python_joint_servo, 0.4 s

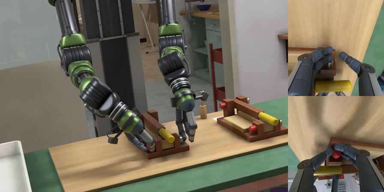R joints 2 30 58 43 -65 158, 661 -106 53, -23 48 -85, -93 -38 4, 10, tips 0 -16 145, 12 5 143, -12 19 147. L joints -21 24 74 -18 -55 -155, 670 31 60, 10 0 -99, 99 -1 10, 15, tips 0 16 145, 12 -16 147, -12 -16 147. Torso joints 705. Base. Camera 2006 -485 586, -93 27 -26, 30 95 -12
right.servo_j([0.033, 0.532, 1.015, 0.753, -1.141, 2.759])
right.gripper.move(0.010)
right.move_thumb(0.000, -0.016, 0.145)
right.move_index(0.012, 0.005, 0.143)
right.move_middle(-0.012, 0.019, 0.147)
left.servo_j([-0.368, 0.410, 1.294, -0.322, -0.957, -2.698])
left.gripper.move(0.015)
left.move_thumb(0.000, 0.016, 0.145)
left.move_index(0.012, -0.016, 0.147)
left.move_middle(-0.012, -0.016, 0.147)
torso.move(0.705)
base.move(0.000, 0.000, 0.000)

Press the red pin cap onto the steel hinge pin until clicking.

right.gripper.move(0.026)
right.move_thumb(0.000, -0.022, 0.145)
right.move_index(0.012, 0.019, 0.146)
right.move_middle(-0.012, 0.025, 0.147)
left.gripper.move(0.014)
left.move_index(0.012, -0.015, 0.146)
left.move_middle(-0.012, -0.015, 0.146)
